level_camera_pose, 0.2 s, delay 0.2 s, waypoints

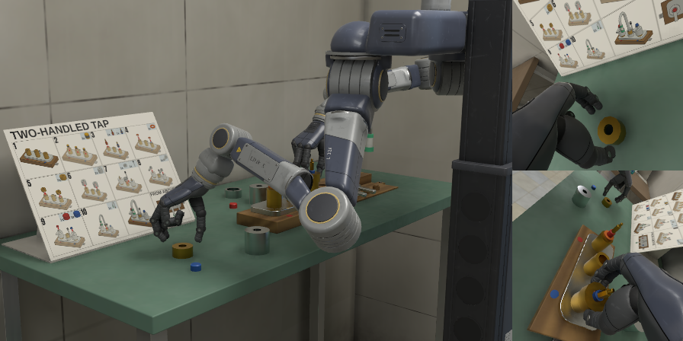R 147 386 1798, 0 100 0, -73 1 -68, 37, tips 14 21 124, 24 73 125, 6 73 125, -10 43 56, -22 42 51. L -159 441 1434, 0 100 0, 98 0 -18, 59, tips 15 -10 124, 24 -83 125, 7 -84 125, -10 -40 66, -21 -39 59. Base. Camera 487, 0 20 98, 100 0 0
R537596700500600500427501432037t500500500i500500500m500500500r500500500l500500500 L460610609500600500598500482059t500500500i500500500m500500500r500500500l500500500 B500500500

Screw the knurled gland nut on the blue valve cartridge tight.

R537596699501600500404501473024t503528492i498486497m500486496r500499500 L460610609500600500598500481058
